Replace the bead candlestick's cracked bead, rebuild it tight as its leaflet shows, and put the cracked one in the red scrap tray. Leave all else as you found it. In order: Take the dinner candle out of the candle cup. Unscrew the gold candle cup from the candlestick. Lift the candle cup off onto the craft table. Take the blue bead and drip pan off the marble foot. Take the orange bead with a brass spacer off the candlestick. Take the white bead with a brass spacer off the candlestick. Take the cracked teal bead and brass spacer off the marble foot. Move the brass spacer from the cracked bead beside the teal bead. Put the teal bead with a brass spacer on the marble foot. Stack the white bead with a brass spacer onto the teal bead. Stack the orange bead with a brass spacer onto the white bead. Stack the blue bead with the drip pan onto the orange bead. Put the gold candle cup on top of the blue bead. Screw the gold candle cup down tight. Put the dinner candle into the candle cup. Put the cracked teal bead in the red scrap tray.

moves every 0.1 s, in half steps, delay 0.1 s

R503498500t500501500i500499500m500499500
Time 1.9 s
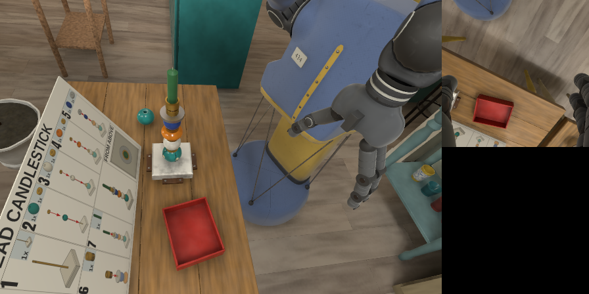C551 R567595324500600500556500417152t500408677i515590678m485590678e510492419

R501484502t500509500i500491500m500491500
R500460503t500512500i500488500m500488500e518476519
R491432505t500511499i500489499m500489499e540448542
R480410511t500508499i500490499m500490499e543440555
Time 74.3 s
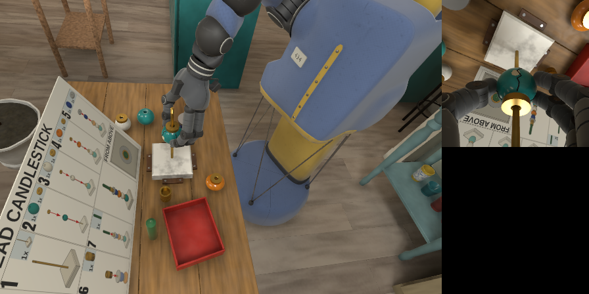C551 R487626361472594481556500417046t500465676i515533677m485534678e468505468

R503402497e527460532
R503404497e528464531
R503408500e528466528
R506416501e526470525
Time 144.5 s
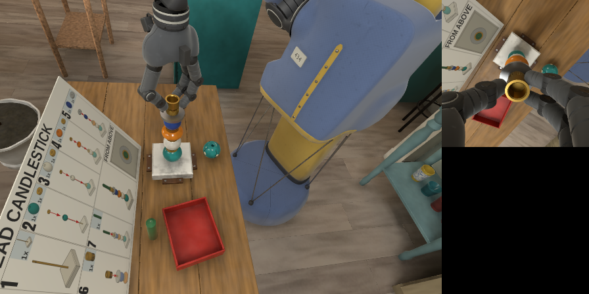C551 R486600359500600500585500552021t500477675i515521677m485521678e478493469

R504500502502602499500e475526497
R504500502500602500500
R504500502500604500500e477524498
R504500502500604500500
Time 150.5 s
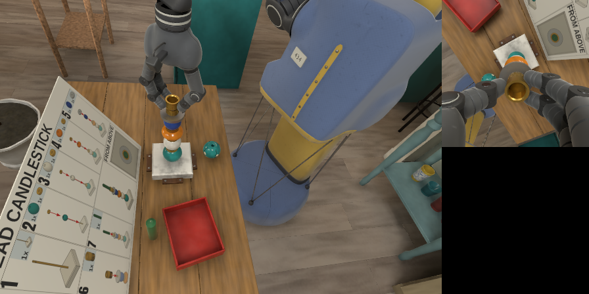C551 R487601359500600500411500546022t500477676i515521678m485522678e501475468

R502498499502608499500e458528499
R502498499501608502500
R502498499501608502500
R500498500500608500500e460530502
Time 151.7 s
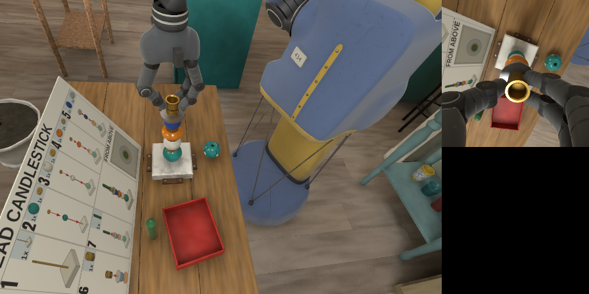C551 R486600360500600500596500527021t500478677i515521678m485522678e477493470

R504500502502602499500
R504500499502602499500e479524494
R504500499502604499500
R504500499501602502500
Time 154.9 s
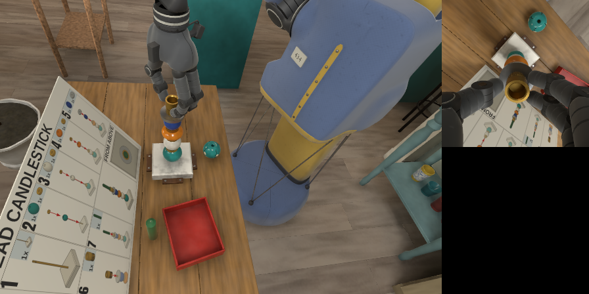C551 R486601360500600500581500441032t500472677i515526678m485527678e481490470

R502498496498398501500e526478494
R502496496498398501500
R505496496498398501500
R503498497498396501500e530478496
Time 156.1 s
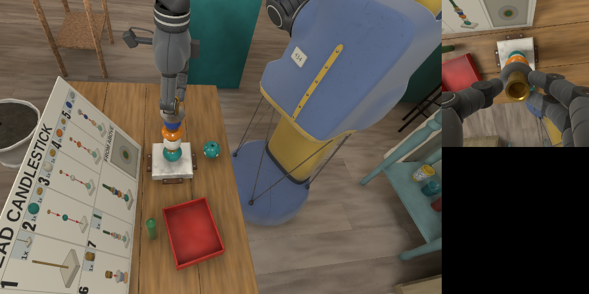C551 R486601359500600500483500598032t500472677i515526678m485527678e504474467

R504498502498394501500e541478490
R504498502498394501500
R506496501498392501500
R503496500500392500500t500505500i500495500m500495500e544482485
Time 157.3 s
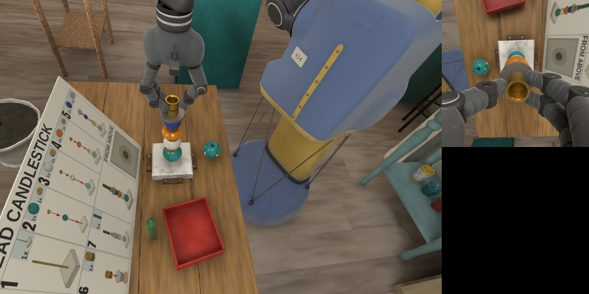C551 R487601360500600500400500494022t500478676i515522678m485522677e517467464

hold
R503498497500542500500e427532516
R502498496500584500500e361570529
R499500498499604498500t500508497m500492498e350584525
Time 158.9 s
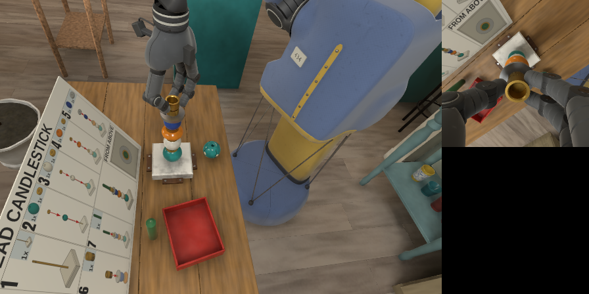C551 R486601359500600500569500573021t500478676i515521677m485522677e478493469

R503500500500602500500
R504498502500604500500e473526499
R504500502500604500500
R506500501500604500500e478524495
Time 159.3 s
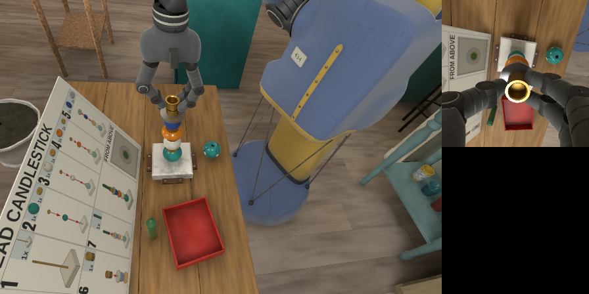C551 R486601360500600500599500516021t500478676i515521677m485522677e474496469

R504500499502602499500
R504500499502600499500e481524495
R504500499500586500500e497506500
R504498499500570500500e518480503
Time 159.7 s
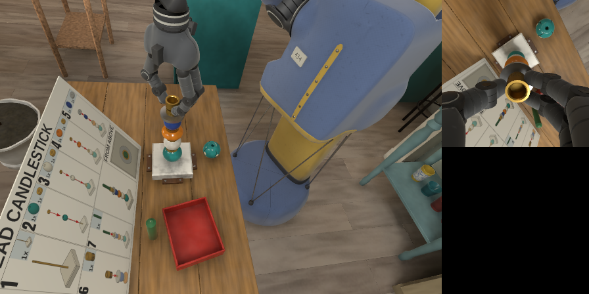C551 R486601360500600500584500446021t500478676i515521677m485522677e470501469

R504498499500558500500e528468503
R504498499500554500500e515482503
R504498499500552500500e513488503
R504498499500554500500e513488503
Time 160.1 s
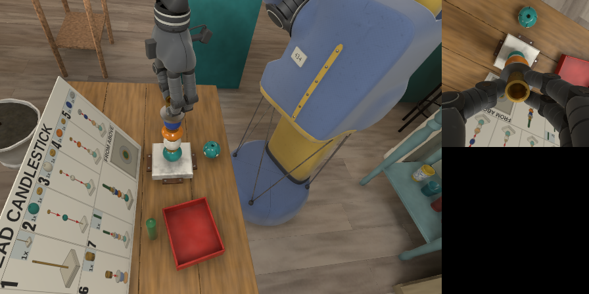C551 R486601360500600500551500414021t500478676i515521677m485522677e475496469

R504498499500554500500
R504498499500554500500e490508500
R503498497500544500500
R503498497500530500500
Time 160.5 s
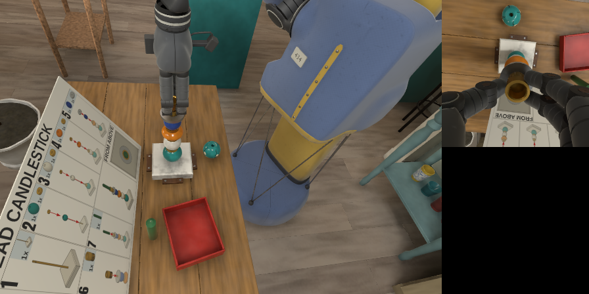C551 R486601360500600500511500401021t500478676i515521677m485522677e476495469

R503498497500522500500
R503498500500496500500
hold
hold
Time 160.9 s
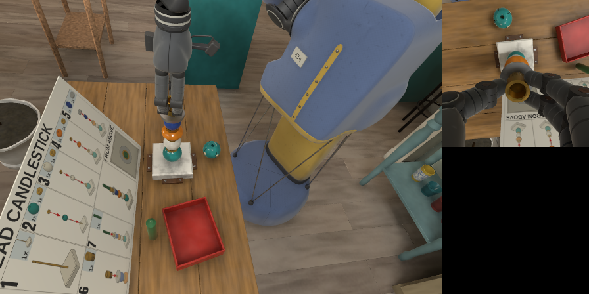C551 R486601360500600500505500400021t500478676i515521677m485522677e475496469

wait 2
Rt500508497i500494498m500494498
Rt500502500i500499500m500498500
Rt500499500i500501500m500501500
R503494497t500498500i500502500m500502500
R504476499t500497500i500503500m500503500e511488501
R503454497t500502500i500498500m500499500e532468505
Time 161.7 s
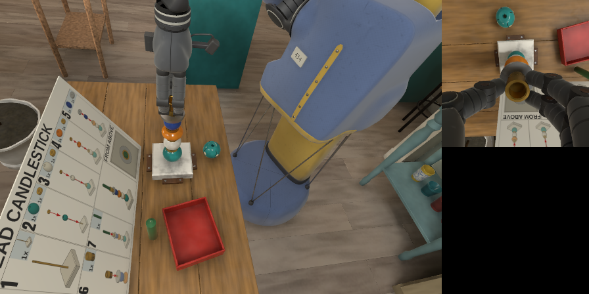C551 R486599360500600500505500400027t500475676i515524678m485524678e476495470

R504436489500502500500t500501500i500499500e540462498
R501434473500504500500t500505498i500497499m500497499e537470482
R496458444500506500500t500499500i500501500m500499500e529488450
R493490418501508502500
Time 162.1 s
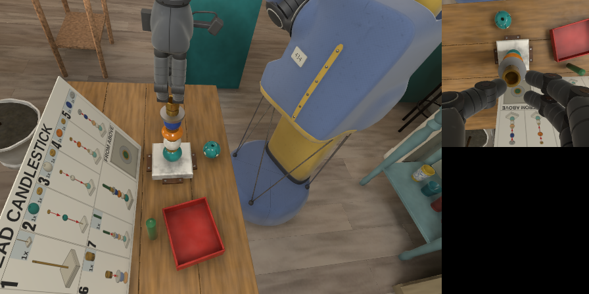C551 R486588355500600500503500400022t500478675i515522677m485523677e484488466

R492526408501508502500t500498501i500501501
R495550411498508501500
R495566419498508501500
R495572424498508501500e490546418
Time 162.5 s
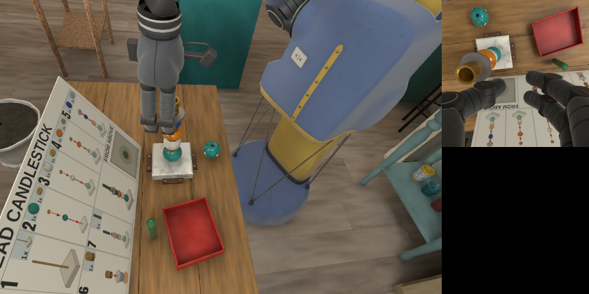C551 R484596336500600501497501400025t500476676i515523678m485523678e485495447

R496574423498508501500e492548421
R496574423498508501500e492554421
R496576423497508503500e493560423
R495574424497510503500e496562423
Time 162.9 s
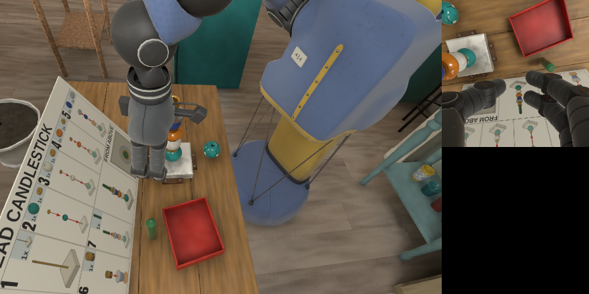C551 R483612320500600501491501400025t500476676i515523678m485523678e485505430

R496574426498510501500e500562425
R496570429498508501500
R498558444
R499542464497504503500
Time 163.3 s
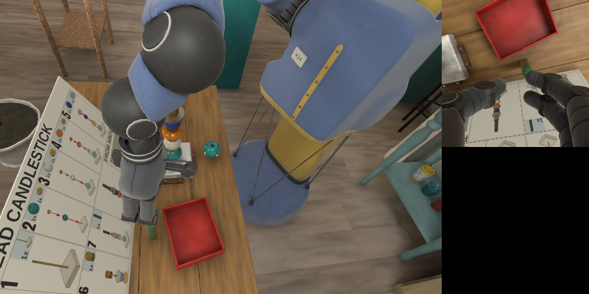C551 R482627306501600501486502401025t500476676i515523678m485523678e486516415

R500522484
hold
hold
hold
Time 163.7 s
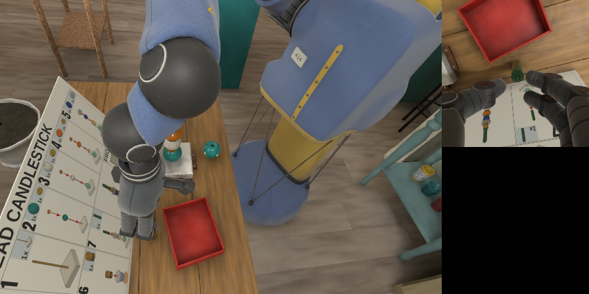C551 R482629304500600500485500401025t500476676i515523678m485523678e485518414

R503516497
R503538497
R502562499e485538484
R502572499e483542486
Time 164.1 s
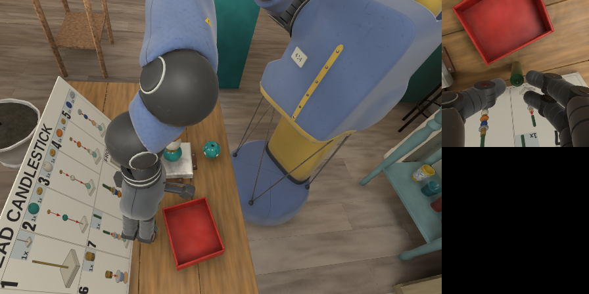C551 R482637304500600500485500401025t500476676i515523678m485523678e483522412

R503570500e482544484
R503560500t500504500i500496500m500497500e481540487
R504544502t500502499i500498499m500499500e487530490
R503528500t500505498i500495498m500496499
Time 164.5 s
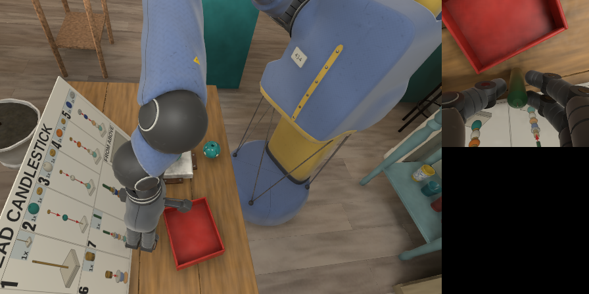C551 R482650304500600500485500401021t500478676i515521678m485521678e480529410

R503510500t500501500i500499500m500500501
Rt500503500i500497500m500498500
Rt500506499i500495499m500496499
Rt500499501i500499500m500499500
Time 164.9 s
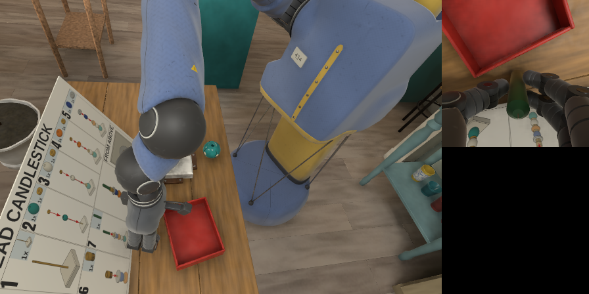C551 R482652304500600500485500401016t500481676i515519678m485520678e480530410

Rt500501499i500498499m500497499
Rt500504499i500495499m500496499
Rt500506497i500495498m500495498
Rt500506498i500494498m500496499
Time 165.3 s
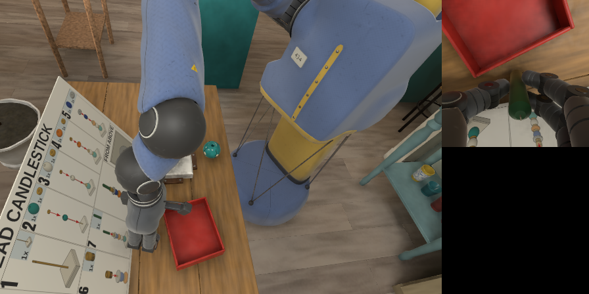C551 R482652304500600500485500401012t500482675i515518677m485516677e480530410

Rt500506498
Rt500503499i500495499m500499500
hold
hold
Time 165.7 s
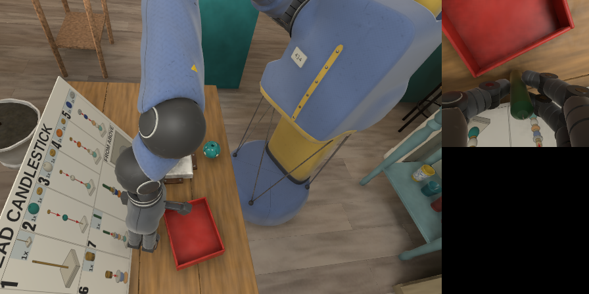C551 R482652304500600500485500401011t500483675i515517678m485515677e480530410

R503474503
R503446510500498500500
R504418527500488500500
R507404546500478500500e510434546
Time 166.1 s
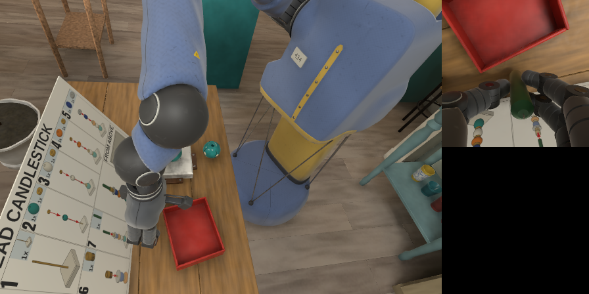C551 R482642306500600500488500401011t500483675i515517678m485515677e480524414

R507396559500472500500e511424558
R506398565502470499500t500505499i500494498m500497500e512426562
R506402567502470499500t500506498i500493497m500496499e512432565
R508402566502470499500t500507498e516432567
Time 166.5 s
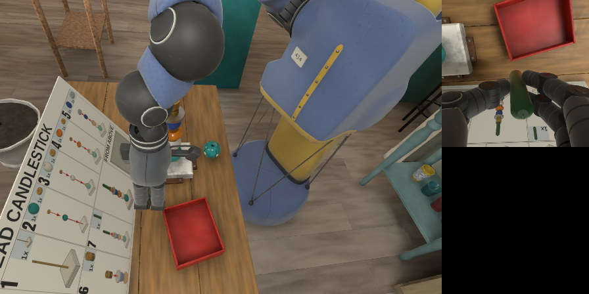C551 R483622319500600499509499400011t500483675i515517678m485515677e482508429

R508402566503470500500i500492498m500496499
R508400566503472500500i500492498
R508402566502472499500t500507498
R509402568502470499500m500496498e530440568
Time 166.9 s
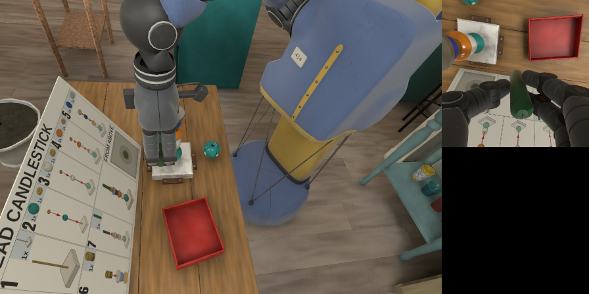C551 R484602333499600499529499404010t500483676i515517678m485514677e486494445

R508406573503470500500e535440572
R511414579503470500500e534446576
R510436588502472499500e520458584
R508462592502474499500
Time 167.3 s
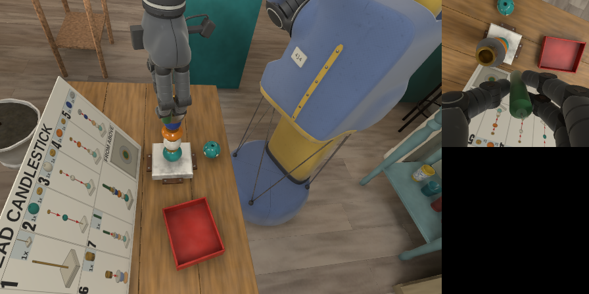C551 R485585350499600499549499413010t500483676i515517678m485514677e492483463

R507488572502482499500
R507506543503490500500
R505510516
Rt500505499i500493498m500498500
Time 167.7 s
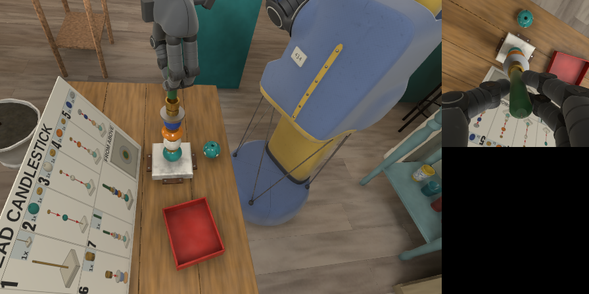C551 R486585360499600499556500417010t500483676i515517678m485514677e491481473

R503498500502500499500
Rt500505498
hold
R503502497
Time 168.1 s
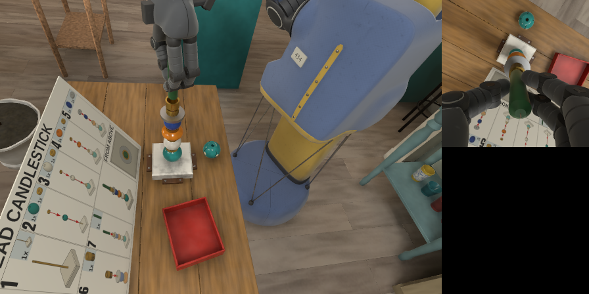C551 R486585361500600500556500417011t500483676i515517678m485514677e491481473

R503506497
R503508497
R504508499
R504508499
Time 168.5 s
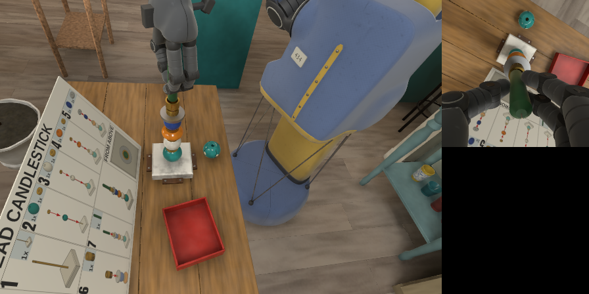C551 R486587360500600500556500417011t500483676i515517678m485514677e490482472

R503508500
R503510500
R503510500
R503510500
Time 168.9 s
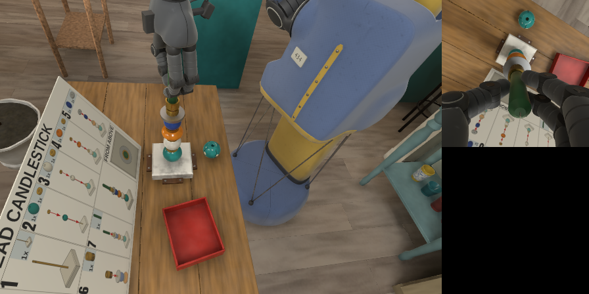C551 R486589360500600500556500417011t500483676i515517678m485514677e489483472

R503510500
R504510499
R504508499
R503504500
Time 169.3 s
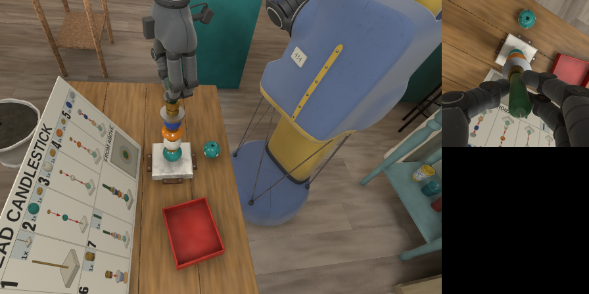C551 R486591360500600500556500417011t500483676i515517678m485514677e487484472

R503498500t500506498i500493497
Rt500507498i500492497m500497499
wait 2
Rt500507497
hold
Ri500493497
Rt500503499i500497499m500499500
Rt500499500i500501500m500501500
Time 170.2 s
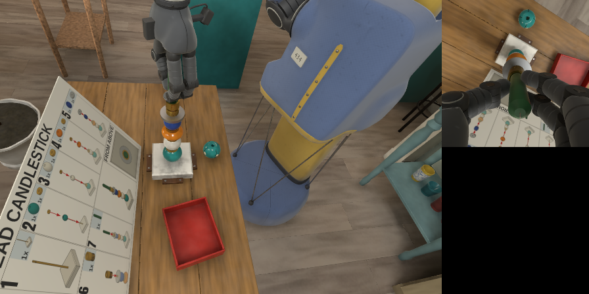C551 R486592360500600500556500417011t500483676i515517678m485514677e487484472

Rt500498500i500502500m500502500
Rt500497500i500503500m500503500
Rt500496500i500504500m500504500
Rt500495500i500504500m500507500
R503480500
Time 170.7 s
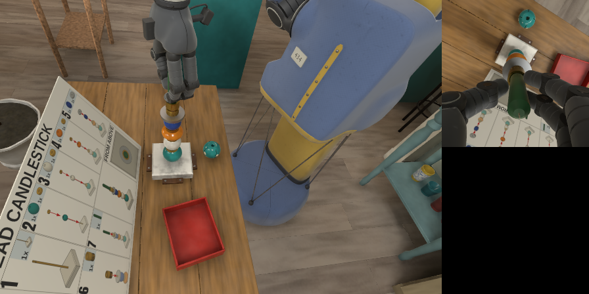C551 R486592360500600500556500417020t500478676i515522678m485519677e487484472

R503456500m500504501
R504426499
R504406499t500498501i500502500m500503501e548464505
R511410501t500490500i500510500m500510500e549464506
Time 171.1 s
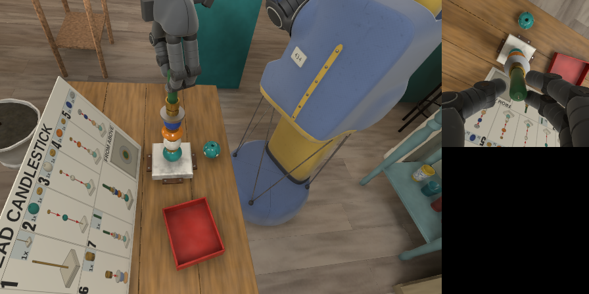C551 R486579360500600500556500417026t500475676i515523678m485523678e493479473

R522430505t500483500i500517500m500517500e540472508
R536470512m500515500
R548508518
R548550518t500497500
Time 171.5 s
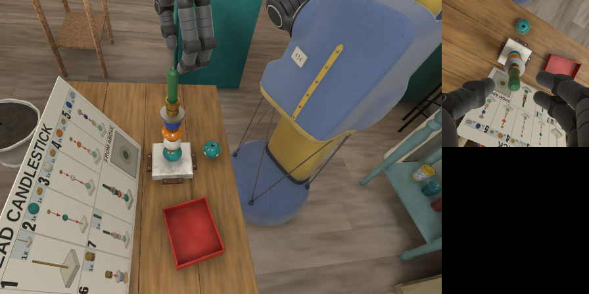C551 R491570362500600500556500417056t500460677i515538678m485539678e499475476

R541580513e453532505
R534600511e446538497
R537604511e445542493
R536604512e446544488
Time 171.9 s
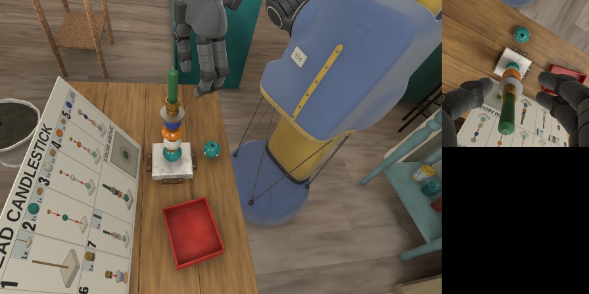C551 R500591366499600500556501417060t500458677i515540678m485541678e488483476

R536602512e449546485
R536604512e451546481
R536604512e454546476
R536604512e456548469
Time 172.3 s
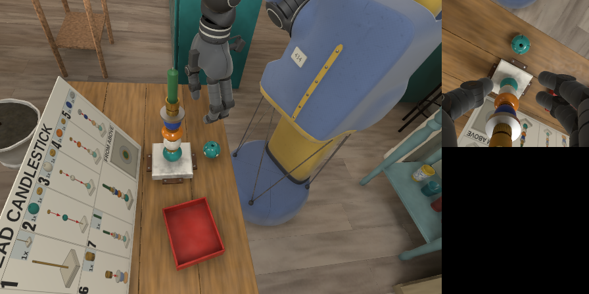C551 R505610368499600500556501417060t500458677i515540678m485541678e481489472

R534604513e459550466
R534604513e461550462
R533602512e465550457
R530586509e471546462
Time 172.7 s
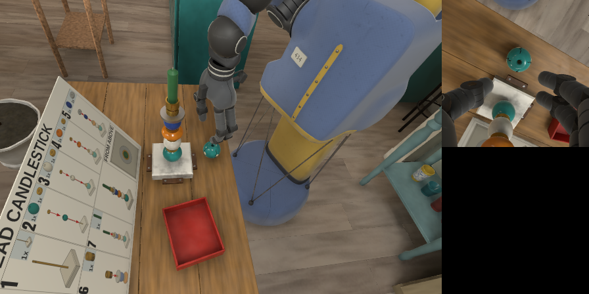C551 R513635371500600500556500417060t500458677i515540678m485541678e472501462

R522564508e479538471
R512536505
R507512502
hold
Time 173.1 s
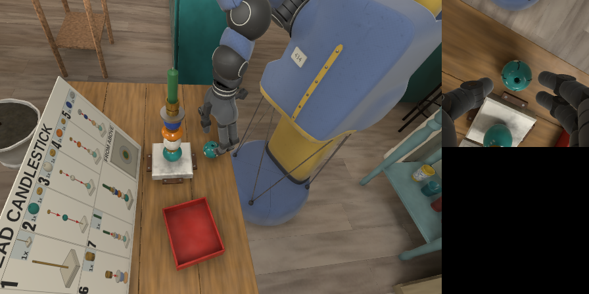C551 R516644372500600500557500418060t500458677i515540678m485541678e470505457

hold
R502512499
R499528498
R499540498
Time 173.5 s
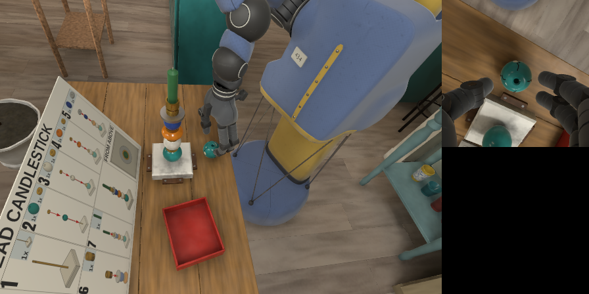C551 R515647372500600500557500418060t500458677i515540678m485541678e469508456

R502540499t500504500i500496500m500496500e486526480
R503532500t500503500i500497500m500497500e492518484
R503520500t500503500i500497500m500497500
Rt500504499i500496499m500496499
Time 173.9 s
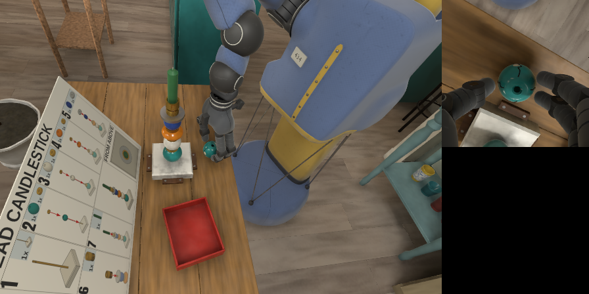C551 R515654372500600500557500418054t500461677i515537678m485538678e467511452

Rt500501500i500499500m500499500
R502498499
Rt500504500m500495500
Rm500495500
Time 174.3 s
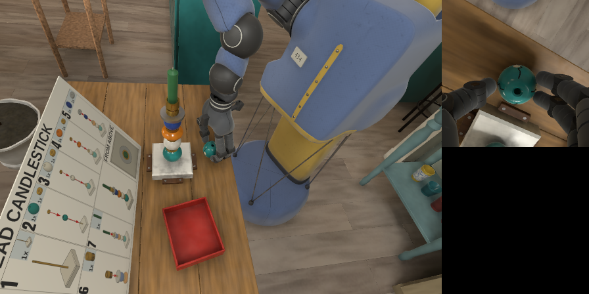C551 R515655372500600500557500418051t500463676i515537678m485536678e467512452

R503498500t500505500i500499500m500495500
Rt500502500i500497500m500498500
Rt500506499i500494499m500495499
Rt500510497i500491498m500491498
Rt500511497i500491498
Rt500512497i500490498m500489497
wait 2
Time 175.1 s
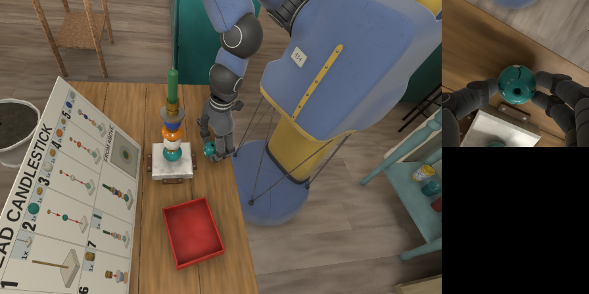C551 R515655372500600500557500418045t500466676i515534678m485533678e467512452

R502478496m500490498
R501458489
R498450466
R493456441e522484477
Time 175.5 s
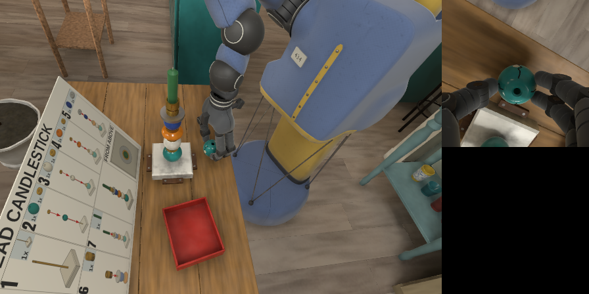C551 R515650370500600500557500418045t500466676i515534678m485533678e468509453

R488466416e527492454
R487474402e527500442
R486482398e526508434
R486484398e527508432
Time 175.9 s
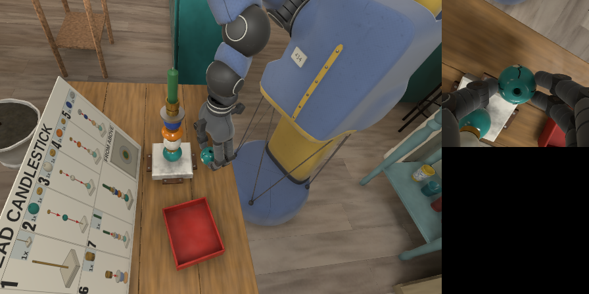C551 R512644352500600501557500418045t500466676i515534678m485533678e475508442

R487484399e528512430
R486486398e533514429
R486490398e534518428
R486492398e536520427
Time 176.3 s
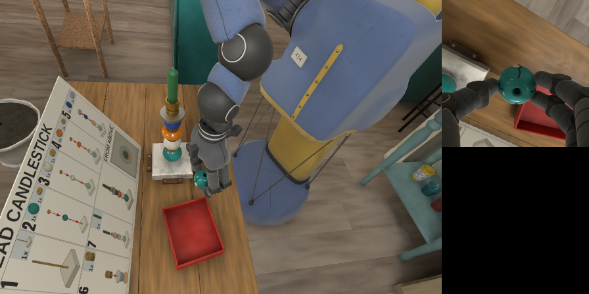C551 R509641331500600501557500418045t500466676i515534678m485533678e482510427

R486494401e536522427
R486496408e535524432
R491498430
R497500456
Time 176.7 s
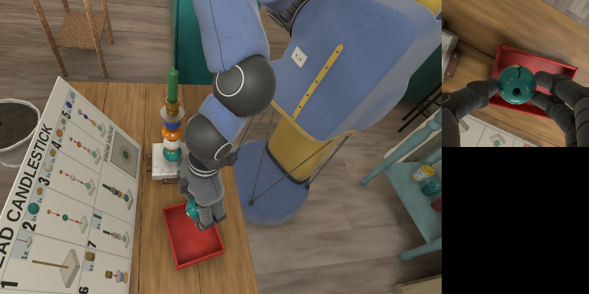C551 R506641311501600501557500418045t500466676i515534678m485533678e490514413

R499500480
hold
hold
hold
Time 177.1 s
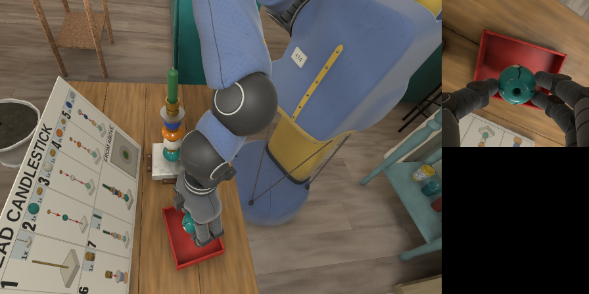C551 R506641307500600500556500417045t500466676i515534678m485533678e490515411

hold
R502516499
R500536497
R500550497
